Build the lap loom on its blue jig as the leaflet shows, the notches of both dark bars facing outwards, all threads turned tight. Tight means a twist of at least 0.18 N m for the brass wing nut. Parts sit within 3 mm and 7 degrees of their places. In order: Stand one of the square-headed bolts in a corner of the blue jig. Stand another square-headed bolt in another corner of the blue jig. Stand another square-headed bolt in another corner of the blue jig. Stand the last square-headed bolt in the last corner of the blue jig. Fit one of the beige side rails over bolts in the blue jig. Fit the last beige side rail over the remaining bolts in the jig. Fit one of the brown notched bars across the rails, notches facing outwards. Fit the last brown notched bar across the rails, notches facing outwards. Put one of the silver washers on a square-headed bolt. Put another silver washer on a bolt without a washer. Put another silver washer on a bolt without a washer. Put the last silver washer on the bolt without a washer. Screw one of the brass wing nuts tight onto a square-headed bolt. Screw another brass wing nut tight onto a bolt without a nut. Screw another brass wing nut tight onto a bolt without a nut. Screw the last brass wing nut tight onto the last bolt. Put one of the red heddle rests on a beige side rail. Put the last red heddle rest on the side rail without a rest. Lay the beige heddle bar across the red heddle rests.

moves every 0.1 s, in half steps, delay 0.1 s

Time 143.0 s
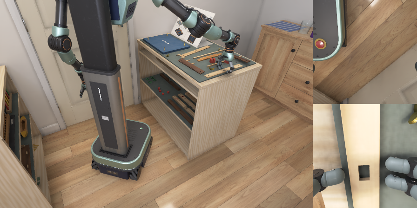C539 R619669553500600500450500586046t500468629i512531631m488531631e557580515 L365734556494600501405494529126t500575645i512426647m488426647e361607517

hold
hold
hold
R500496500
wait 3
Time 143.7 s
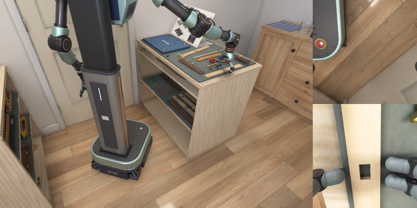C539 R620669553500600500450500586046t500468629i512531631m488531631e557580515 L365734556494600501405494529126t500575645i512426647m488426647e361607517

Rt500507500i500495500m500495500
R498498498
Ri500495500m500495500
R498500498t500503500i500495500m500495500
Ri500495500m500495500
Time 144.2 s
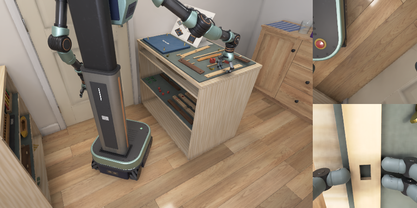C539 R620669553500600500450500586034t500475629i512526631m488526631e557580515 L365734556494600501405494529126t500575645i512426647m488426647e361607517

Rt500497500i500498500m500495500
Rt500500499i500498499m500498499
R498500500t500506497i500495498m500495498
Rt500512495i500490496m500492496
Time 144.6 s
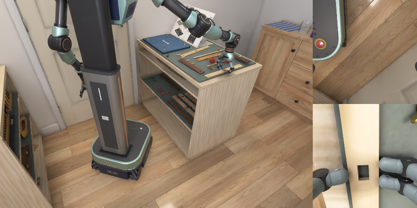C539 R620669553500600500450500586032t500474629i512523630m488523631e557580515 L365734556494600501405494529126t500575645i512426647m488426647e361607517

R498498500t500509496i500493497m500494497
R498492500t500508498i500493498m500494498
R498486500t500506498i500495499m500495499
R500482500
